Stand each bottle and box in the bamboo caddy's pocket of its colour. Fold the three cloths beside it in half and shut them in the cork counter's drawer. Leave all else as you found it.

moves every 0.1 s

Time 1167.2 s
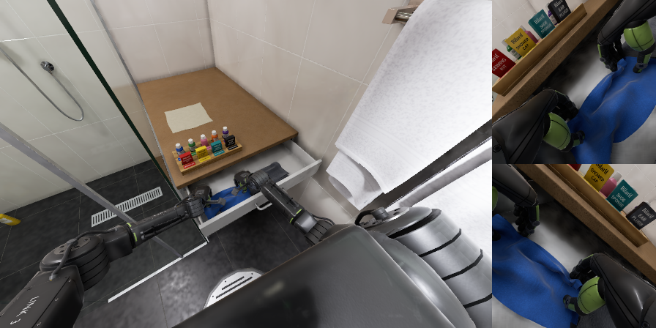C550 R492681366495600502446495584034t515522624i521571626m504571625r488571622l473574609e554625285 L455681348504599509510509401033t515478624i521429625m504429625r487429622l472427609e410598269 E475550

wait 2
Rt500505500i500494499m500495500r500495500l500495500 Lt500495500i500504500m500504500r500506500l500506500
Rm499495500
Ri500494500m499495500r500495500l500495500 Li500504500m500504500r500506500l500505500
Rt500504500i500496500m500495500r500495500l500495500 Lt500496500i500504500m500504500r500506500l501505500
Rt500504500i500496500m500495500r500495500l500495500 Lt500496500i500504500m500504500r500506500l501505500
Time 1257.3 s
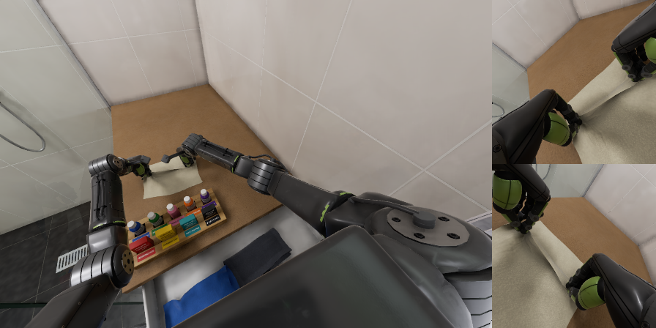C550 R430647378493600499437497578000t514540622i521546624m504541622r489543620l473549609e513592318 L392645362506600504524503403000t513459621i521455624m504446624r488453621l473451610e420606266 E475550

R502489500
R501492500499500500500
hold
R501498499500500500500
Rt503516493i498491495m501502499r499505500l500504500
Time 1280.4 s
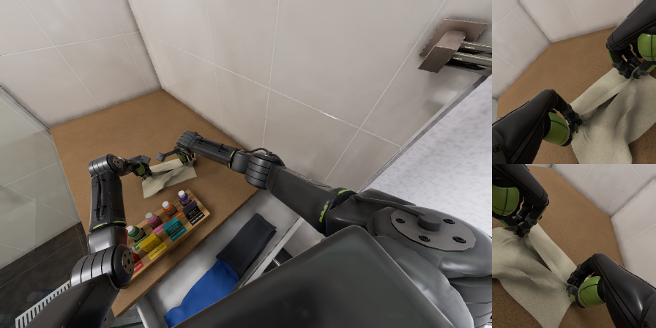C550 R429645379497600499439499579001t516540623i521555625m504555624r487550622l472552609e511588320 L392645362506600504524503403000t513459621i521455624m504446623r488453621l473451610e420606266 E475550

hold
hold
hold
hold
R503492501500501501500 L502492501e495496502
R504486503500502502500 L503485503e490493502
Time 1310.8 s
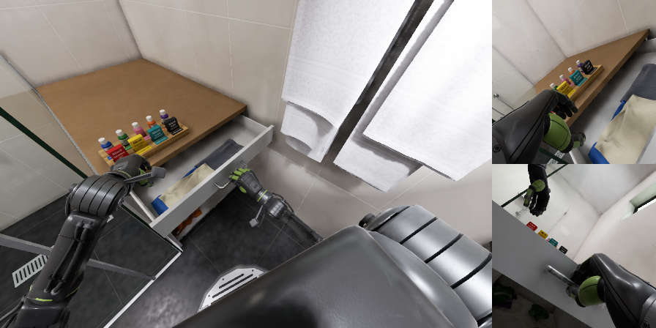C550 R483643355432542560468409527000t516540624i521553624m505551625r488556621l472555610e569626263 L420606332495595532538531413041t515481624i521425626m504425626r488424622l473423609e396609241 E475550

R487499511
R486499512
R485499512
R485499512
R486499512
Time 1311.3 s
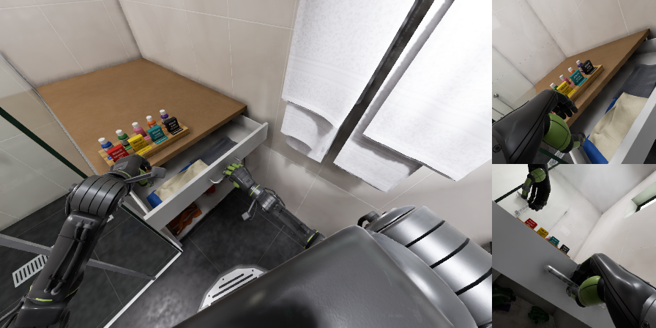C550 R476643361432542560468409527000t516540624i521553624m505551625r488556621l472555610e563627269 L420606332495595532538531413041t515481624i521425626m504425626r488424622l473423609e397609241 E475550

R486499511
R486499511
R486499512
R486499512500500501500
R486499511
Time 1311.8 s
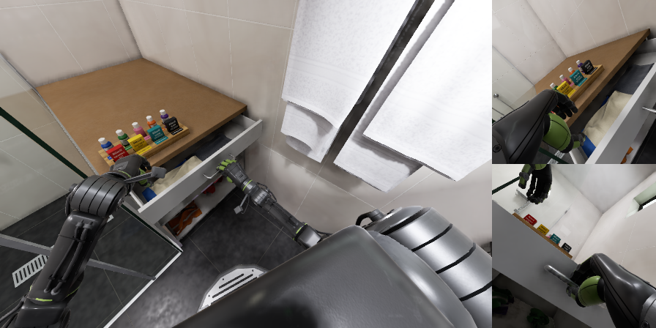C550 R469643367433542561468409527000t516540624i521553624m505551625r488556621l472555610e556628275 L420606332495595532538531413041t515481624i521425626m504425626r488424622l473423609e397609241 E475550

R487499511
R487499511
R486499511
R486499512
R487499512
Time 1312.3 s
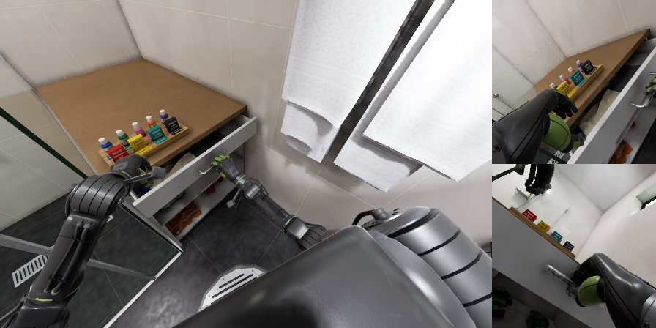C550 R462643374433542561468409527000t516540624i521553624m505551625r488556621l472555610e549627282 L420606332495595532538531413041t515481624i521425626m504425626r488424622l473423609e397609241 E475550

R487499511
R487499511
R487499511
R487500511
R487500511
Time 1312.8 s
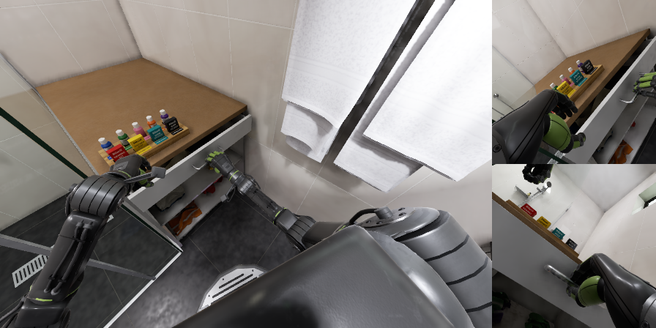C550 R455643380433541561468409527000t516540624i521553624m505551625r488556621l472555610e541625288 L420606332495595532538531413041t515481624i521425626m504425626r488424622l473423609e397609241 E475550

R487500511
R488499510
R489499509
R491500508
R493500506
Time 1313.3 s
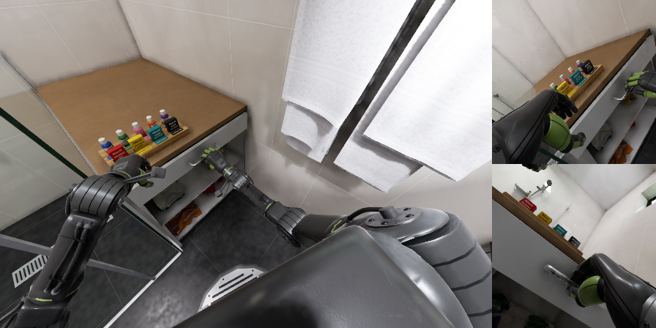C550 R449643385433541561468409526000t516540624i521553624m505551625r488556621l472555610e534621294 L420606332495595532538531413041t515481624i521425626m504425626r488424622l473423609e397609241 E475550

R495499505
R497499503
R498500502499500500500
hold
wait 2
R500499500
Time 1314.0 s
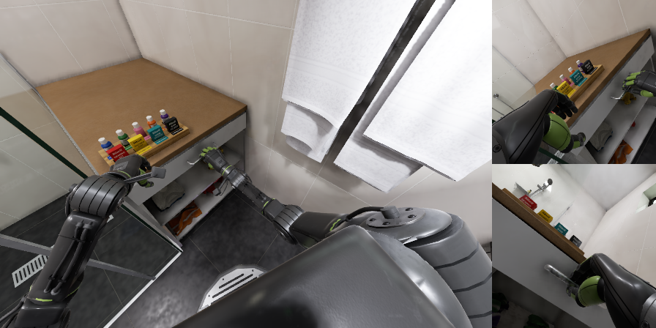C550 R448643386433542561467409527000t516540624i521553624m505551625r488556621l472555610e532620296 L420606332495595532538531413041t515481624i521425626m504425626r488424622l473423609e397609241 E475550

R498499502
R497499503
R497499503
R497499503
R497499503
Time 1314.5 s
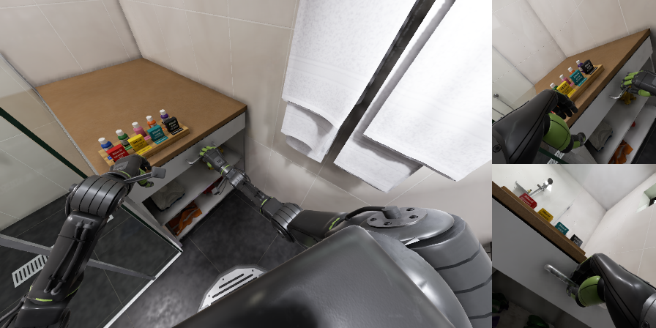C550 R446643387433542561467409527000t516540624i521553624m505551625r488556621l472555610e530619297 L420606332495595532538531413041t515481624i521425626m504425626r488424622l473423609e397609241 E475550

R497499503
R497499503
R497499503
R498499502
R499499501
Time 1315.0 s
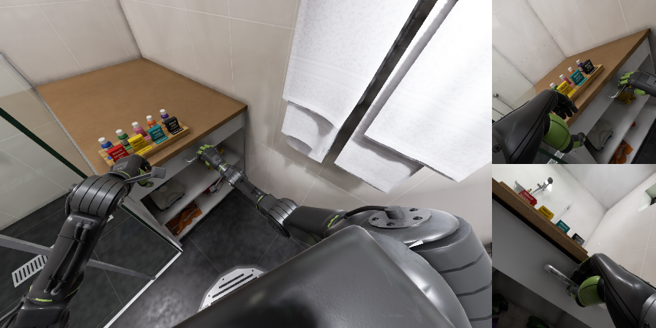C550 R444643389433542561467409527000t516540624i521554625m505552625r488557622l472556610e527617299 L421606331495595532538531413041t515481624i521425626m504425626r488424622l473423609e397609240 E475550

R504499497
hold
Ri499487494m500492495
hold
R506499496500500501500
hold
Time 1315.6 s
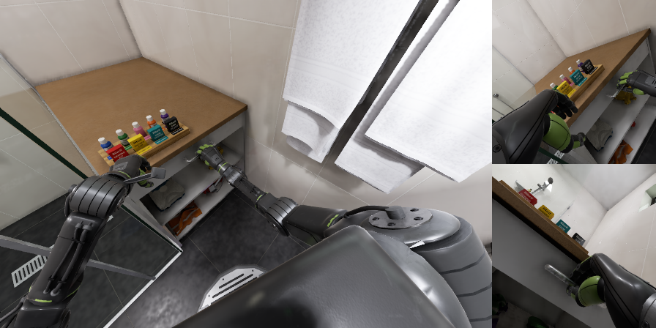C550 R444643390433542561467409526000t516540624i522554625m504552625r488557622l472556610e527616300 L421606331495595532538531413041t515481624i521425626m504425626r488424622l473423609e397609240 E475550

R502498499500500500500
hold
hold
hold
Rt501516494i498492497m500496498r500498499l501498499
Rt500503499i500499500m500499500r500499500l500499500
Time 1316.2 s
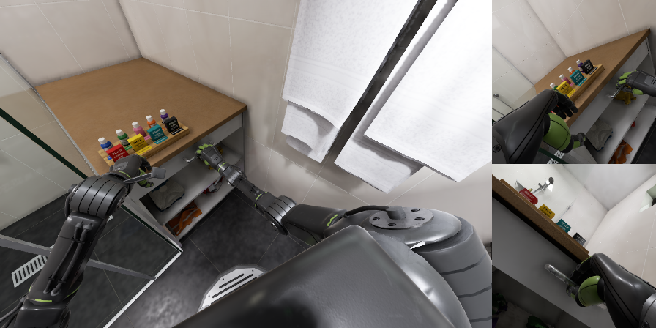C550 R443643390433542561467409526000t516540624i521554625m504552625r488556622l472555610e526616300 L421606331495595532538531413041t515481624i521425626m504425626r488424622l473423609e397609240 E475550

Rt500498500i501502500m500502500r500502500l500502500
R503498498t500497500i501503500m500504500r500504500l500502500
Rt500493500i500507500m500508500r500504500l500508500
Rt500479500i500517500m500519500r500515500l500519499
Ri499521500m501523498r500513500l500517500
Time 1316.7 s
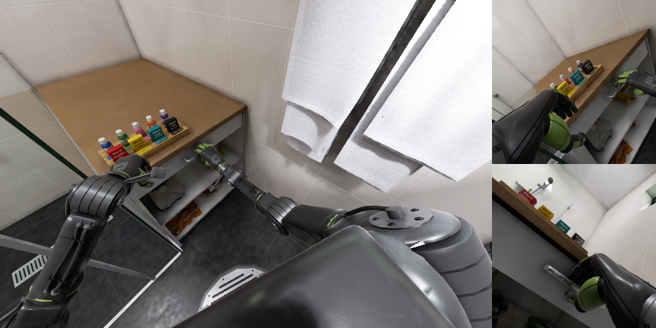C550 R443642390433542561467409527028t516525624i522568625m504568626r488568622l472570610e526616300 L421606331495595532538531413041t515481624i521425626m504425626r488424622l473423609e397609240 E475550

Rt500487500i499513500m500514499l501510500
Rt499496500i499504500r500506500l500506499
Rm500499501
hold
Rl500501500
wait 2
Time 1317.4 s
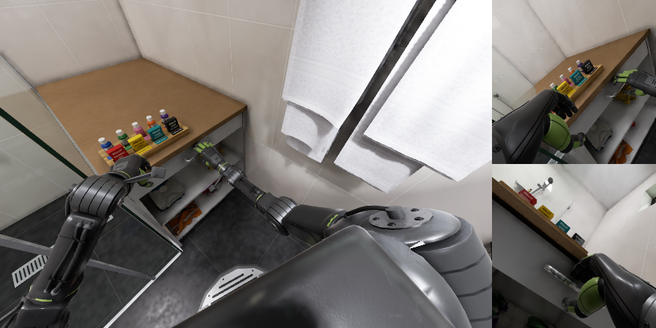C550 R443642390433542561467409527044t515517624i521576625m504576625r488576622l473579609e526616300 L421606331495595532538531413041t515481624i521425626m504425626r488424622l473423609e397609240 E475550

R508496493499500501500
R516493487
R522491483
R523487481
R523487479499500500500
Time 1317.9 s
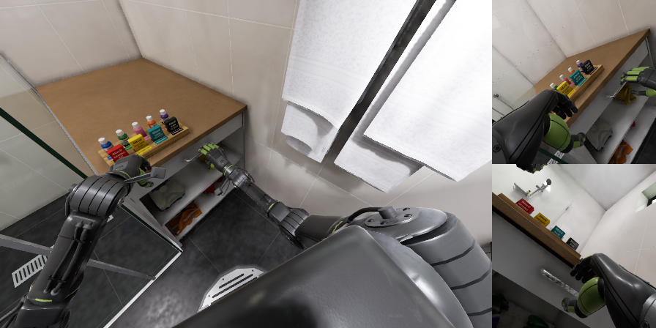C550 R452639383433542561468409527044t515517624i521576625m504576625r488576622l473579609e538623292 L420606331495595532538531413041t515481624i521425626m504425626r488424622l473423609e397609240 E475550

R523487479498499499500
R523488479497499498500
R524489479497500498500
R524489480498500498500
R524488480498500498500
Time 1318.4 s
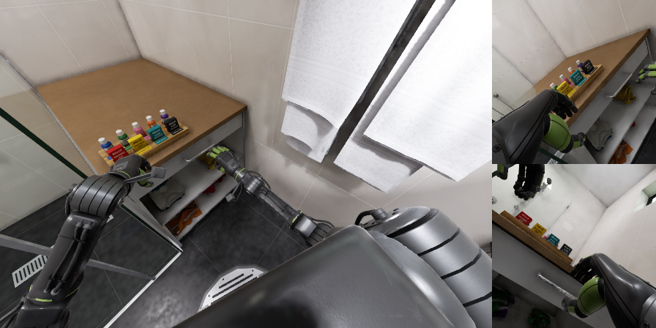C550 R464633372434548558464412532044t515517624i521576625m504576625r488576622l473579609e557626283 L420606332495595532538531413041t515481624i521425626m504425626r488424622l473423609e397609240 E475550

R524489479497500498500
R523490480497500498500
R518491485
R512494490499500499500
R506497494
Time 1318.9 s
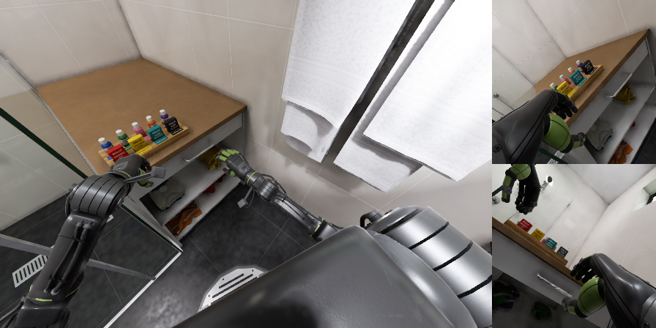C550 R475629363436552556462415536044t515517624i521576625m504576625r488576622l473579609e570624276 L420606332495595532538531413041t515481624i521425626m504425626r488424622l473423609e396609241 E475550

hold
hold
hold
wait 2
R499498500
hold
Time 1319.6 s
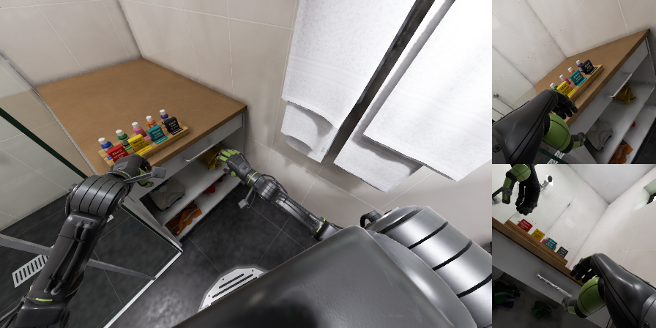C550 R475629362436553556461415536044t515517624i521576625m504576625r488576622l473579609e571624276 L420606332495595532538531413041t515481624i521425626m504425626r488424622l473423609e397609241 E475550

R500499499
hold
hold
R503498498t500494500i500506500m500506500r500507500l500506500 L503499497t500505500i500495500m500495500r500495500l500495500
R506498497499500499500t500483500i500518500m500518500r500519500l500517498 L507498495500501500500t500517500i500483500m500483500r500485500l500484499
R508497495t501476500i500525500m500526500r500529500l499524493 L511497494499502500500t501525501i500473500m500473500r500474500l499476494
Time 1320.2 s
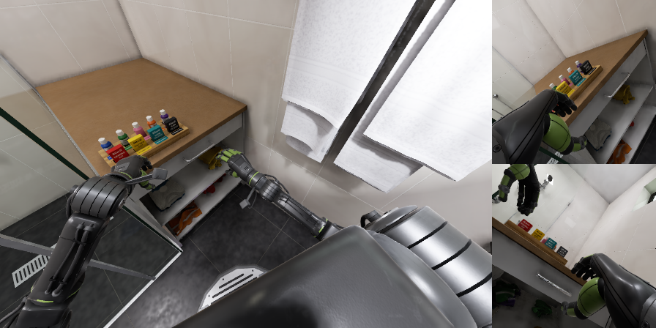C550 R476628361436554556461416537068t515506625i521589626m504588626r488590622l472592608e572623276 L422605330496595532537531413063t515492625i521413626m504414626r488414622l472410609e397609240 E475550

R510496494499500498500t501480499i500519499m500523499 L512497493499502500500t501522499i500478499m500475499r500476500l500481493
R511497494498500498500t500487498m500513499 L513497492499502500500t500515497r500485499l500491496
R511497494499501498500i500505499 L513497492499502499500i500496498l500495497
R511497493499501498500 L513498492499502499500l500498499
R511496493499500498500l500502499 L513498492500503500500
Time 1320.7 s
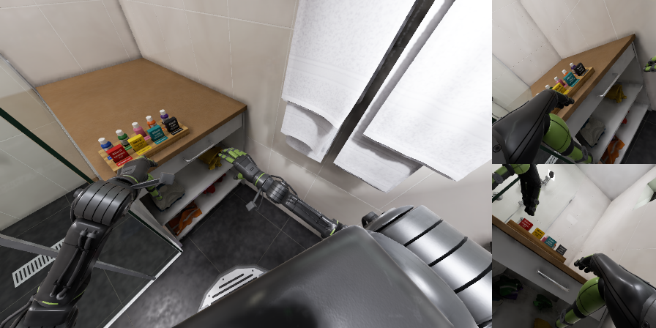C550 R482627358439557555458418539096t515488623i522606624m504606625r488607622l472603603e579621274 L429604326498595530534529411096t515512623i521398626m504394625r488393622l472395602e399610242 E475550

R510496494499500498500 L513497492500503500500t500501500
R510497494498501498500 L513497492499502500500
R511497494498501498500 L513497492499502499500
R511497494499500498500 L513497492499502499500
R508497496 L510498494
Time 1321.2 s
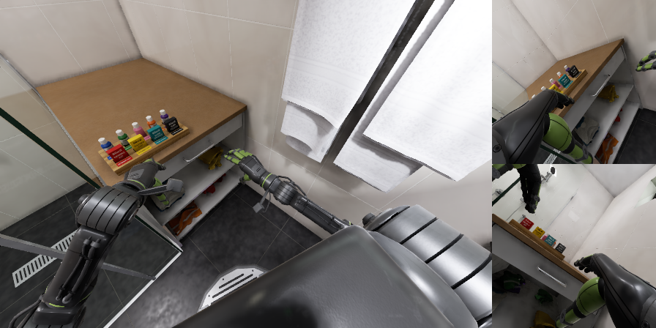C550 R488626355441561553455421541096t515488623i522606624m504606625r488607622l472605602e585618272 L436603322500596529531528409096t515512623i521398626m504394625r488393622l472395602e401611243 E475550

R505498497499500499500 L506498496500501500500
R502499498 L503499498
hold
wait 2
L499499499
hold
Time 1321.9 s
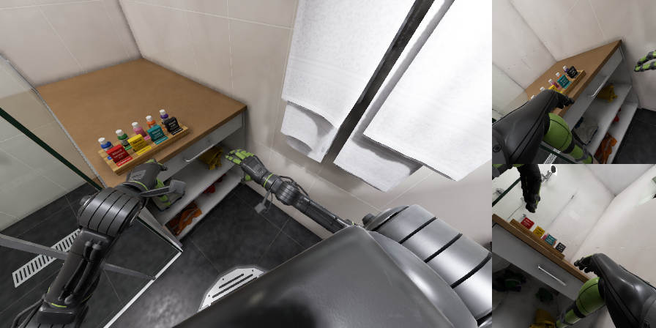C550 R489626354442562553455421542096t515488623i522606624m504606625r488607622l472605602e587617271 L437603321500596529530528409096t515512623i521398626m504394625r488393622l472395602e402612243 E475550

L498499499
hold
hold
hold
hold
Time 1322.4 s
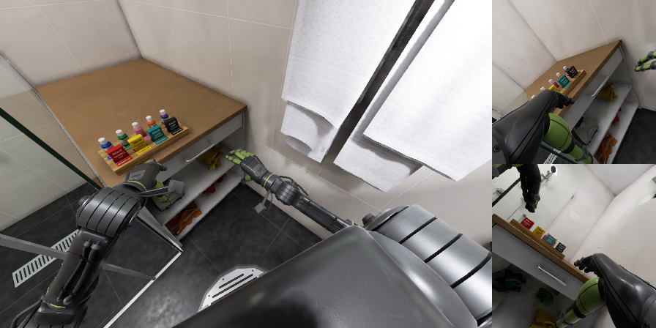C550 R489626354442562553455421542096t515488623i522606624m504606625r488607622l472605602e587617271 L437603321500596529530528409096t515512623i521398626m504394625r488393622l472395602e401612243 E475550

hold
hold
hold
hold
hold
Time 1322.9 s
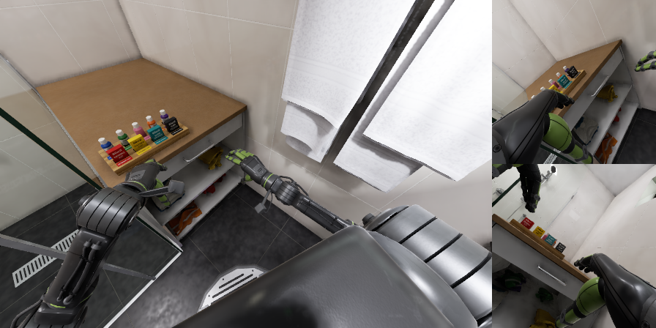C550 R489626354442562553455421542096t515488623i522606624m504606625r488607622l472605602e587617271 L437603321500596529530528409096t515512623i521398626m504394625r488393622l472395602e401612243 E475550

done
